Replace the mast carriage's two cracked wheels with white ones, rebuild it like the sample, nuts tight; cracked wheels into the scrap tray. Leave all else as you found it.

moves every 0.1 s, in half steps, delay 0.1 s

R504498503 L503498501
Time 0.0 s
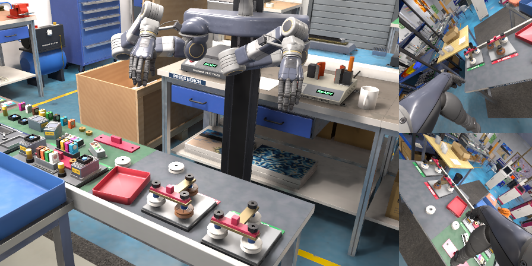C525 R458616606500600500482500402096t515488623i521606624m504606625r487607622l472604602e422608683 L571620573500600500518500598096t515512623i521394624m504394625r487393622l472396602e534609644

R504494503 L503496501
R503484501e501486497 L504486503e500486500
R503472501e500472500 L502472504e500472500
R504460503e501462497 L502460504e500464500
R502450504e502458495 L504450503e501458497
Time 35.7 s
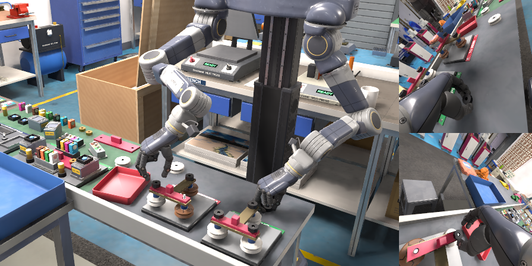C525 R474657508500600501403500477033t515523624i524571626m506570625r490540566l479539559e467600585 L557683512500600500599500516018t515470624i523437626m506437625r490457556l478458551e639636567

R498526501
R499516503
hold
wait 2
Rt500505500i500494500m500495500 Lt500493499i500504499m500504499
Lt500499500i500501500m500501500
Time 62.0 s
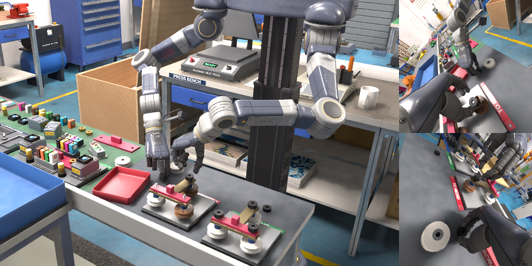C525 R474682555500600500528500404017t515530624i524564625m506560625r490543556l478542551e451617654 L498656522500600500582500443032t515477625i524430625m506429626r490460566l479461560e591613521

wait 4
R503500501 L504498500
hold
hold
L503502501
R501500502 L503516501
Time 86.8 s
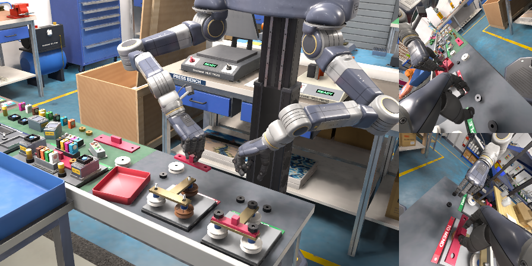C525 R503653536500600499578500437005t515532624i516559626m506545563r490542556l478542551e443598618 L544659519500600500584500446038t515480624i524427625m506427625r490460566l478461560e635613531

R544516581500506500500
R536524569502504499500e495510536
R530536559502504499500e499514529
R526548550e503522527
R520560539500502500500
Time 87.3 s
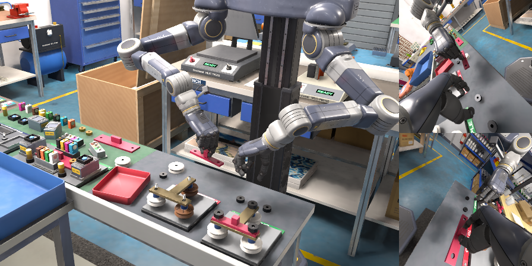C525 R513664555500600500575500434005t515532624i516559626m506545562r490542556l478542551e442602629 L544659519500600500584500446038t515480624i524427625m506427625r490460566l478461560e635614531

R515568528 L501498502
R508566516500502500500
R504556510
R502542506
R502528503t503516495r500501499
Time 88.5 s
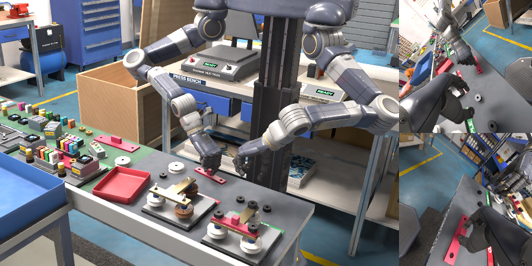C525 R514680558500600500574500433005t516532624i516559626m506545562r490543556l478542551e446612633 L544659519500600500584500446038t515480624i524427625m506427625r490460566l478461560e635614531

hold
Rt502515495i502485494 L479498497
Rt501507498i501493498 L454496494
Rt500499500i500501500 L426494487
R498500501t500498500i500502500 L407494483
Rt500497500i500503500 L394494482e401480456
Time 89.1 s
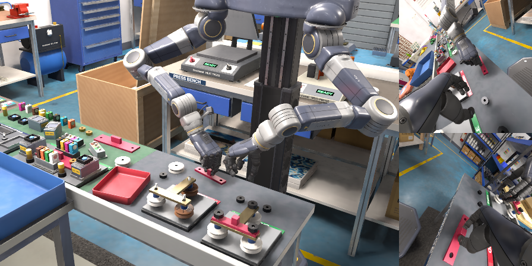C525 R515680558500600500574500433008t516530624i516560626m507545562r490543556l478542551e446611633 L531658517500600500584500446038t515480624i524427625m506427625r490460566l478461560e621612523

R501496502t500497500i500504500 L388492480e393474461
R501478502t500494500i500508500m500500502r500498502l500499501 L388490480e390474472
R499458503t499497500m500499507r500498506l501498505 L393492480e391476484
R490444504500508500500i499504499m500499505r500499505l500498504 L404498482e400480495
R475438506500518500500m500500506r500499503l501498504 L420504486e412484503
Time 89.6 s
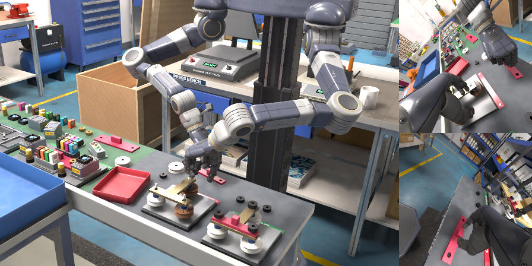C525 R514674558500600500574500432017t515525624i516568626m507544566r490541559l478540554e444608633 L501657511500600501584500446038t515480624i524427625m506427625r490460566l478461560e592605517

R452440506500538500500m500500505r500500505l500499504 L444510490
R434446508500556500500m500500505l501499504 L464516495
R433458509500558500500m500499504r500500504l500500503 L483512496
R440468510500552500500m500500502r500500502e506506551 L497502499
R455482507501540502500 L503498501
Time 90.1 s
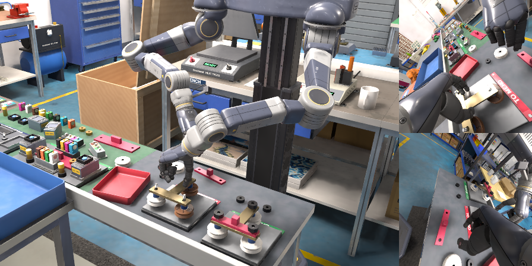C525 R498660560500600499539499408016t515525624i515569625m507543573r490540565l478539559e444608650 L489660508500600500584500447038t515480624i524427625m506427625r490460566l478461560e582604518

R467492504501526502500
R482498502500512500500
hold
hold
hold
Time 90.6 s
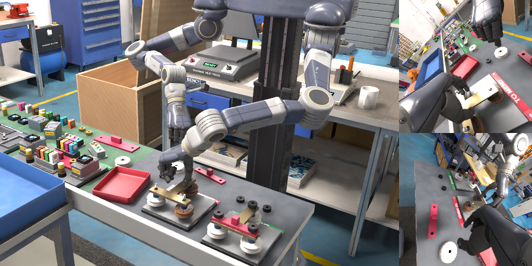C525 R492658560500600500524500403016t515525624i515569625m507544574r490540566l478539559e445608653 L489660508500600500584500447038t515480624i524427625m506427625r490460566l478461560e582605518

hold
hold
R504500500 L503498501
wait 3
Rt500499501i500501501m499500501
Rt500491502i500510502m499501510
Rt500478502i503522502m498512533
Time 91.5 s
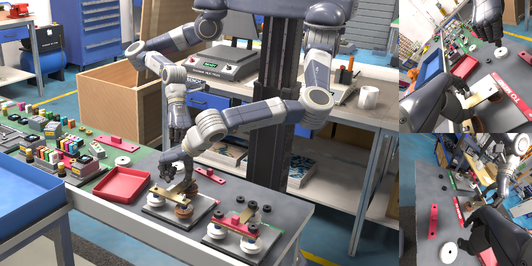C525 R492658560500600500524500403017t515524624i515570625m506543574r490540566l478539559e445609653 L490660508500600500584500447038t515480624i524427625m506427625r490460566l478461560e582605518

Rt500469499i506530499m498541548
Rt500471497i506525498m500555541
Ri506516497m502550519
Ri504507498m502529503
Rm501513499
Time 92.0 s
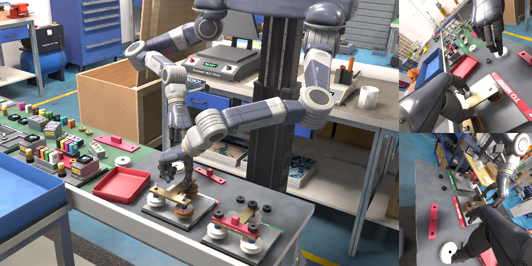C525 R492658560500600500524500403096t515489623i522604625m506598626r490540566l478539559e445609653 L490660508500600500584500447038t515480624i524427625m506427625r490460566l478461560e582605518

hold
R510496496t500507501i500495500m500491500 L503506501
R523492488t500511501i500491500m500488500 L503520501
R532494483t500515501m500488500 L500532500
R530502484t500513500m500488500 L500532500
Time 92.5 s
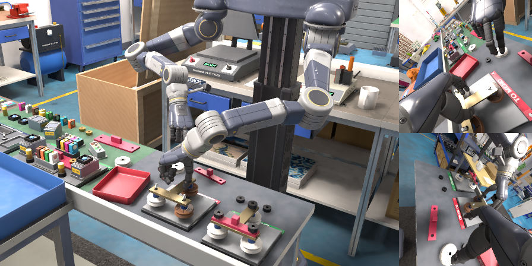C525 R495658558500600500524500403084t515496624i523594627m506596625r490540566l478539559e445610648 L489663508500600500584500446038t515480624i524427625m506427625r490460566l478461560e581606519

R521506489t500512500i501494499m500488500 L503524501
R511504495t500513500i500491499m500488500
Rt500513500i500490500m500488500 L502500503
Rt500511500i500489500m500488500 L502498503
Rt500509500i500488500m500488500
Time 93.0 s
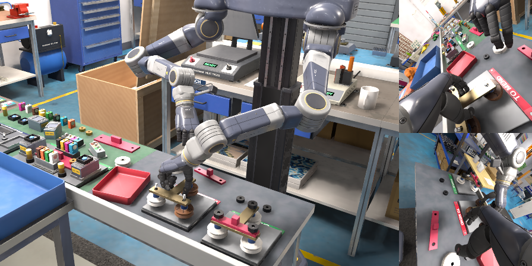C525 R499659556500600500524500403047t515517624i524581626m506577626r490540566l478539559e446612645 L489667508500600500584500447038t515480624i524427625m506427625r490460566l478461560e580608520

Rt500508500i500488500m500495500 Lt500495500i500504500m500504500
Rt500502500i500494500m500495500
Rt500503500i500495500 Lt500495500i500504500m500504500
Rm500497499l501500500 Lt500496500i500504500m500504500
Rt500499500i500498500m500499500 Lt500496500i500504500m500504500
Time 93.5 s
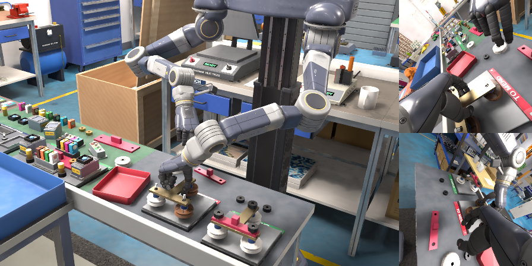C525 R499659556500600500524500403030t515524624i524569626m506568625r490540566l478539559e446612645 L489667508500600500584500447028t515475624i524431625m506432625r490460566l478461560e581608520

Rt500505499i500497499m500497499 Lt500496500i500504500m500504500
Rt500501500i500499500m500501500 Lt500501500i500504500m500499500
Rm500501500 Lt500494498i499502499m500502499
Ri500501500 Lt501484495i499506498m500507497r500500497l501499498
Lt503474492i498510497m499511496
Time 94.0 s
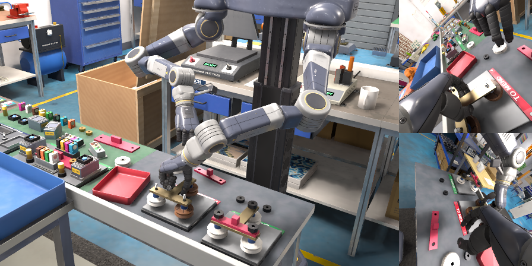C525 R499659556500600500524500403028t515525624i524568625m506568625r490540566l479539559e446612645 L489667508500600500584500447023t515472624i524434625m507434625r490460565l479461559e581608520

L501494502t503475492i498511497m499512496r500500497l501499497
L501480502i498512497r500500497l501500498
L503462501r500500497l500500498e501480490
L504448502m500512495r500500497l500500498e506472487
L509442504r500500497l500500498
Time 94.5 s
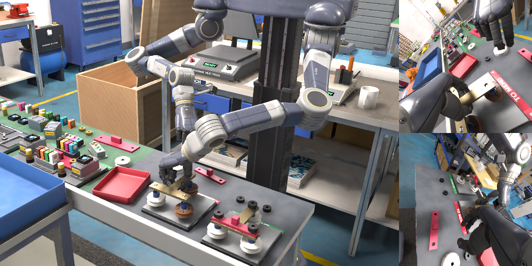C525 R499658556500600500524500403028t515525624i524568625m506568625r490540566l479539559e446612645 L490660508500600500584500446022t515471624i523434625m506434625r490460561l479460555e582604518

L529450505
L552460507r500499497l500499498
L578468512
R502498496 L599474515e594508495
R502496480 L608480517r500499499l500499498e601508503
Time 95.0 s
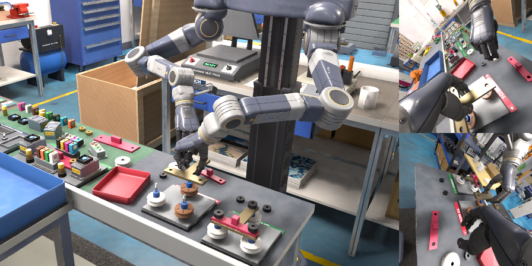C525 R499659556500600500524500403028t515525624i524568625m506568625r490540566l479539559e446612645 L506650510500600500585500447022t515471624i523434625m506434625r490459558l478459553e600604516

R501494460 L609484516502500499500e600510513
R499494439 L609486516
R499494423 L607486516t502476491r499499499
R498492414 L599488515
R499492416e507482420 L588494513e571506534
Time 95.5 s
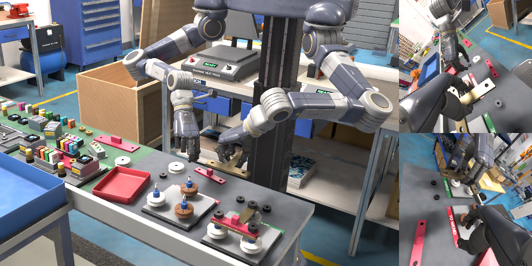C525 R498657538500600500524500403028t515525624i524568625m506568625r490540566l479539559e446611627 L535646514500600500585500447022t515471624i523434625m506434625r490458556l478458551e626608523

R498496426e508482431 L574500513e558504532
R498498440 L556506510e543506527
R497504454 L534512509t501477492i499512496r500499499
R497506469 L518512505
R499504487 L507508503
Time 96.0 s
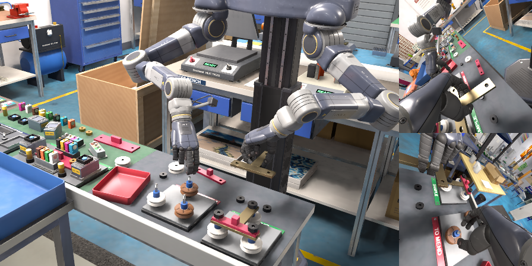C525 R498658521500600500524500403028t515525624i524568625m506568625r490540566l479539559e449608614 L548649516500600500585500447022t514471624i524434625m507434625r490457556l478458551e637610530

hold
hold
hold
hold
hold
R498498504 L499498503
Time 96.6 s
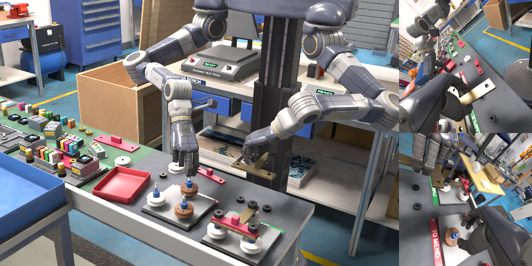C525 R498658521500600500524500403028t515525624i524568625m506568625r490540566l479539559e449608613 L548649516500600500585500447022t514471624i524435625m507434625r490457556l478458551e637610530

hold
hold
hold
R499514503
R499530503
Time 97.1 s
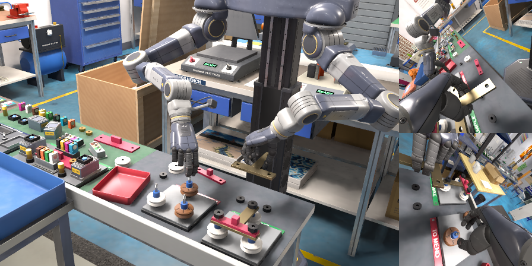C525 R498659522500600500524500403028t515525624i524568625m506568625r490540566l479539559e449609614 L548649516500600500585500447022t514471624i524435625m507434625r490457556l478458551e637610530

R499540503
R501540502
R501534502
R501524502e504504500
R499512503 Lt503477493m499512495
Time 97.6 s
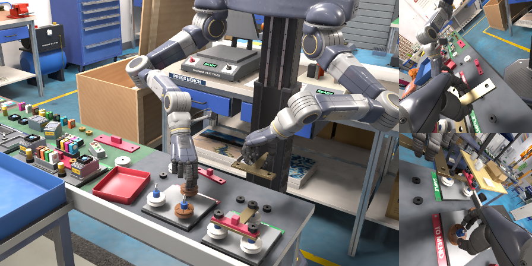C525 R498669521500600500524500403028t515525624i524568625m506568625r490540566l479539559e452613615 L548649516500600500585500447022t514471624i524435625m507434625r490457556l478458551e637610530

hold
hold
hold
Rt500506500i500496500m500495500
hold
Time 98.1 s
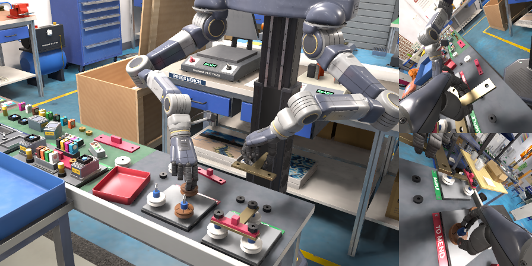C525 R497669521500600500524500403027t515526624i524567625m506568625r490540566l479539559e452613615 L548649516500600500585500447022t515472624i524435625m506434625r490457556l478458551e637610530

hold
Rt500505500i500496500m500495500
Rt500504500i500496500m500495500
Rt500504500i500496500
Rt500499500i500501500m500495500
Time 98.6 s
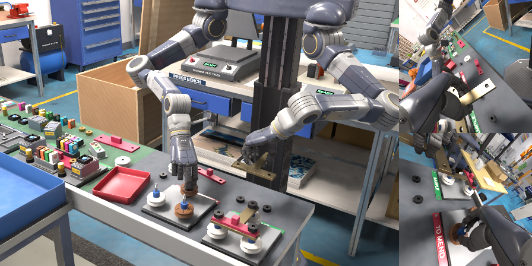C525 R497669521500600500524500403013t515533625i524562625m506560625r490540566l479539559e452613615 L548649516500600500585500447022t515472624i524435625m506434625r490457556l478458551e637610530

Rm500495500
Rt500502500i500499500m501500500
Rt501508498i500496499m500500499r500500499
Rm500499498r500500497l500500498
Rm500497498
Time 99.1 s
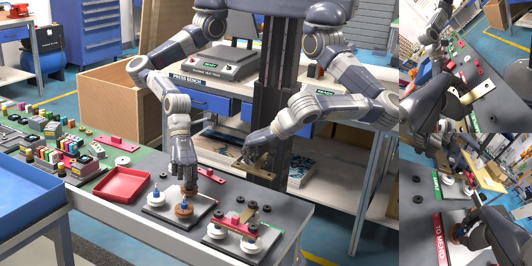C525 R497669521500600500524500403012t515534624i524562625m506558625r490540565l479539559e452613615 L548649516500600500585500447022t515472624i524435625m506434625r490457556l478458551e637610530

R501490502m500497499r500500497l500500497
R501474502t501506498i499496499r500500497
R501456502t501508498i499495499m500497499l501501498
R502444503t501509498r500500497l501501498
R505448511l501501498
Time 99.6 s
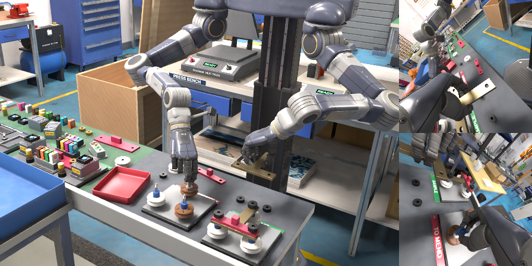C525 R497661521500600500524500403011t515534624i524562625m507557625r490540561l479540555e450610614 L548649516500600500585500447022t515472624i524435625m506434625r490457556l478458551e637610530

R510466527r500501497l500500498
R517486546500498500500i499494498l500500498e489498524
R526508568500496500500r500501498e490510540
R527526577500496500500
R526540571500496500500r500501498l500501499
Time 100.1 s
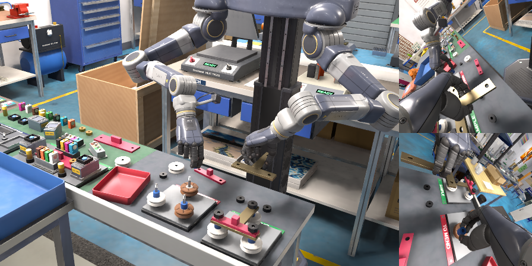C525 R503660537500600499526499403010t515534624i525562625m507557625r490541558l479540553e448612623 L548649516500600500585500447022t515472624i524435625m506434625r490457556l478458551e637610530

R522552557500496500500t502508498
R518566543
R512570530503498501500r499501499l500501499
R507568519e513520518
R504556510500498500500
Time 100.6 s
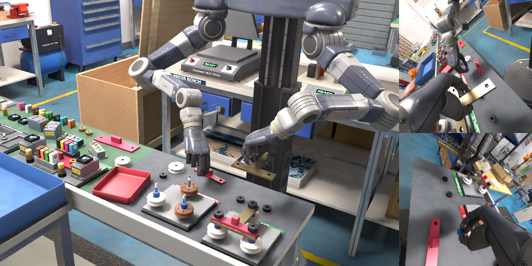C525 R507676546500600500528500404010t515534625i525562625m507557625r490542556l478542551e452621633 L548649516500600500585500447022t515472624i524435625m506434625r490457556l478458551e637610530

R500540504
R499522503
R499508503
hold
hold
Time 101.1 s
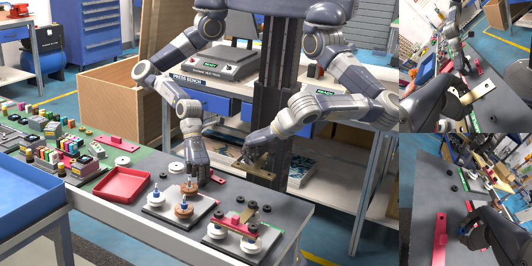C525 R507682546500600500529500404010t515534625i525562625m507557625r490543556l478542551e453622634 L548649516500600500585500447022t515472624i524435625m506434625r490457556l478458551e637610530

Rt501506498i499496499m500499500
Rt500502500i500499500
Rt500499500i500501500m500501500
Rt500498500i500502500m500502500
Rt500497500i500503500m500504500
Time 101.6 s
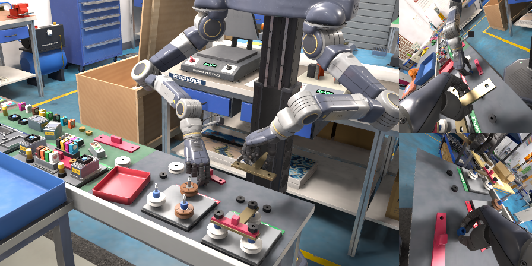C525 R507682546500600500529500404014t515532625i525563626m507559625r490543556l478542551e453622634 L548649516500600500585500447022t515472624i524435625m506434625r490457556l478458551e637610530

Rt500496500i500504500m500505500
Rt500490500i500509500m500511500r500500503l501498502
Rt500492500i499506500r500499504l501497503
Rr500498507l501498506
Rr500499504
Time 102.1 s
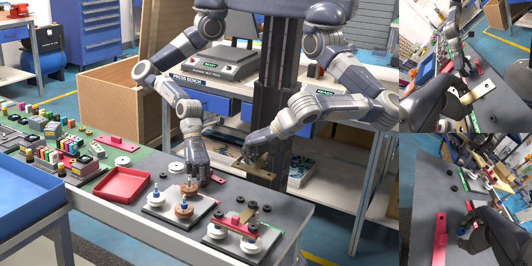C525 R507682546500600500529500404032t514523625i524571626m507570625r490541560l479539554e453622634 L548649516500600500585500447022t515472624i524435625m506434625r490457556l478458551e637610530

Rr500500504l500500503
Rr500500502l500500502
R501496502r500500502l500500502
R501480502r500500502
R500460500l501500502
R496442493r500499501
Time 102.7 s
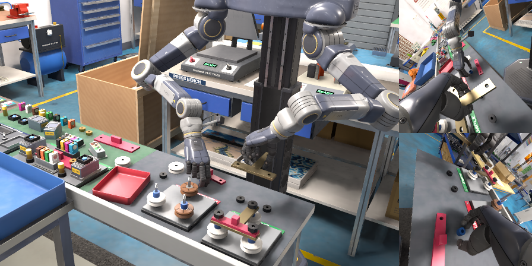C525 R507679546500600500529500404033t514523625i524571626m507570625r490541565l478539559e452621634 L548649516500600500585500447022t515472624i524435625m506434625r490457556l478458551e637610530

R494430483500502500500r500499501
R487428464e481464458
R479432447500504500500e482458445
R474442436500504500500e490460443
R476454435500504500500e496466446
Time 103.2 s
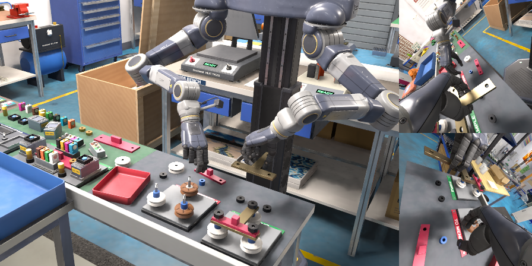C525 R503661536500600500526500404033t514523625i524571626m507570625r490540566l479539560e448612622 L548649516500600500585500447022t515472624i524435625m506434625r490457556l478458551e637610530

R478466443500504500500e502474454
R482480452e504484465
R486500466497502499500e505494478
R490514480
R496512493
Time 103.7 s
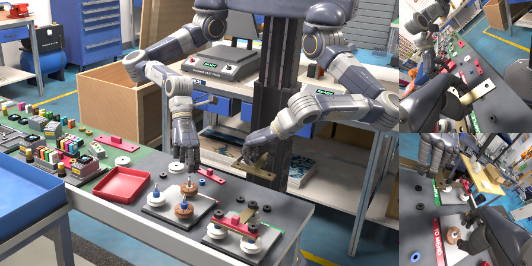C525 R498656522500600500524500403033t514523625i524571626m507570625r490540566l479539560e449608614 L548649516500600500585500447022t515472624i524435625m506434625r490457556l478458551e637610530

hold
R499500503
hold
R499502503t501497500i500503500m500504501
R498512501t501488500i500511500m500512501
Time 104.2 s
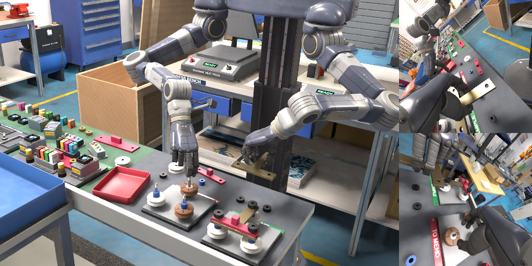C525 R498658522500600500524500403034t515522625i524571626m507571625r490540566l479539560e449608614 L548649516500600500585500447022t515472624i524435625m506434625r490457556l478458551e637610530

R498522501t500485500i500514500m500515501
R501528502m500512500
R502530503
R501528502i500502500
R499528503
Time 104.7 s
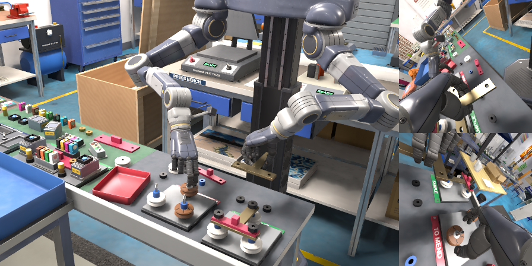C525 R497666521500600500524500403063t515508625i524585626m507586626r490540566l479539560e451612615 L548649516500600500585500447022t515472624i524435625m506434625r490457556l478458551e637610530

R499528503
R499530503
R501528502e505506497
R501524502
R499512503
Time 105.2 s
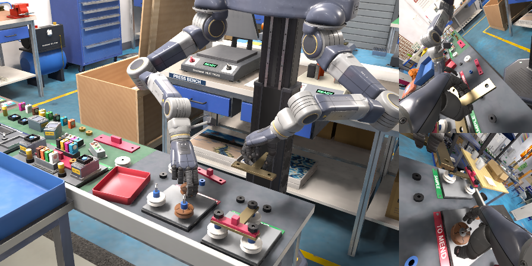C525 R497673521500600500524500403064t515507625i524586626m507586626r490540566l479539560e453615615 L548649516500600500585500447022t515472624i524435625m506434625r490457556l478458551e637610530

hold
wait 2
Rt500504500i500496500m500495500
hold
Ri500496500m500495500
Rt500503500i500495500m500494500
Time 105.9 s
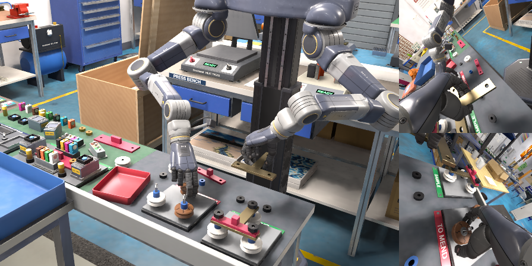C525 R497674521500600500524500403056t515511625i524582626m507582626r490540566l479539560e453615615 L548649516500600500585500447022t515472624i524435625m506434625r490457556l478458551e637610530

Rt500503500i500495500m500494500
Rt500503500i500495500m500494500
Rt500503500i500499500m500497500
Rt500500499i500499500
R500500504t501507499i500496499m499496498r500500499l500500499
Rt501514498i499492499m499492498r500500497l500500497
Rt501519497i499490498m499490497l501500497
Rr500500497
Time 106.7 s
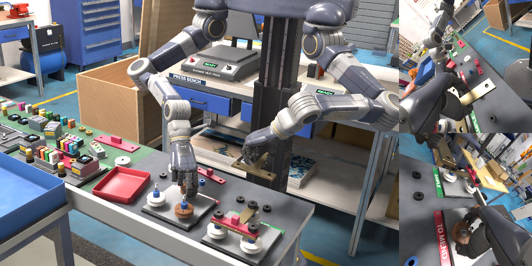C525 R497674521500600500524500403047t515515624i524578625m506576625r490540564l479539558e453615615 L548649516500600500585500447022t515472624i524435625m506434625r490457556l478458551e637610530

R499490503t501519497i499488498m500489497r500500497l501501497
R499474503
R499456503r500500497
R499438503r500501497l500500498
R499434503
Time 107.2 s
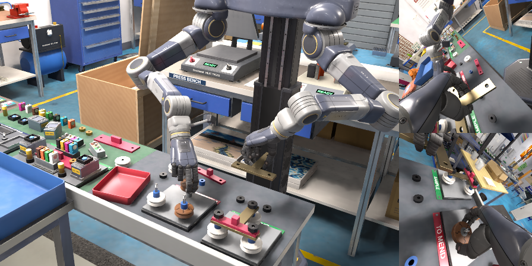C525 R497665521500600500524500403046t514515624i524577625m506575625r490540560l479540554e451612615 L548649516500600501585500447022t515472624i524435625m506434625r490457556l478458551e637610530

R498444504r500501497l500500498e487470491
R485460510500496500500
R464474518500492500500
R442490527500484500500r500501499l500501499
R422504537500476500500
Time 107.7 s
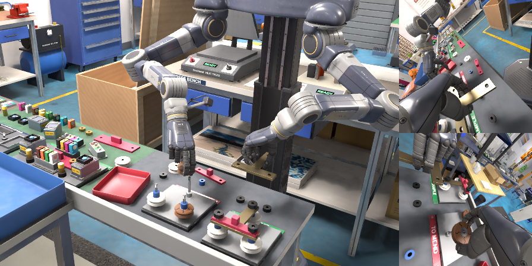C525 R492656524500600500528500404046t514515624i524577625m506575625r490541557l479540552e446607620 L548649516500600500585500447022t515472624i524435625m506434625r490457556l478458551e637610530

R409516543500468500500
R404522546500464500500r499501499l500501499
R402524547500464500500e495504541
R404526546500462500500e497504525
R406528542500464500500e500506512
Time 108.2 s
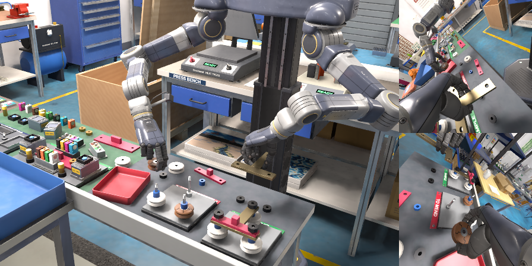C525 R466661536500600500556500417046t514515624i524577625m506575625r490542556l478542551e444608633 L548649517500600500585500447022t515472624i524435625m506434625r490457556l478458551e637610530

R414530540500468500500e503506501
R428534536501476502500e503504493
R444540528501484502500e505506490
R466546517498490501500e509512487
R486550509
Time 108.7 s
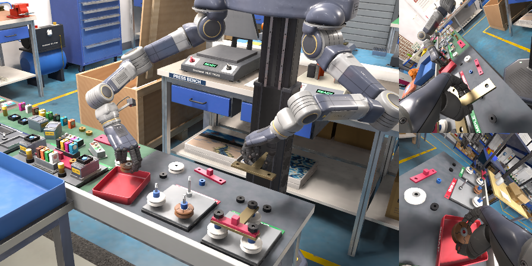C525 R446671544500600500573500432046t514515624i524577625m506575625r490542556l478542551e445610633 L548649517500600500585500447022t515472624i524435625m506434625r490457556l478458551e637610530

R498546504501498502500
R501534502
R501520502
R501508502 Lt503476492i499510497
hold
